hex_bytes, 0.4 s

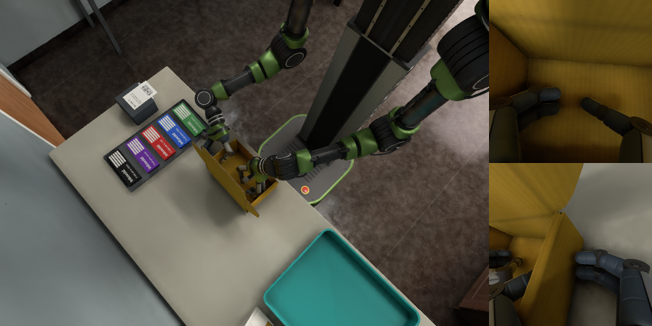R -93 1121 395, -11 65 -75, -82 36 44, 24, tips 0 -26 127, 12 15 128, -12 14 128. L 22 1135 296, -36 87 -33, -66 1 75, 26, tips 0 22 130, 12 -21 130, -12 -22 129. Base. Camera 1943, 2 94 33, 100 -2 0

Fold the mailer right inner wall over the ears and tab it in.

7D981B81C78C7FC803C8F8007BE81480082880C80083580C7FC8037F9800800800BF580080080080080080080080F8078017FF7FE
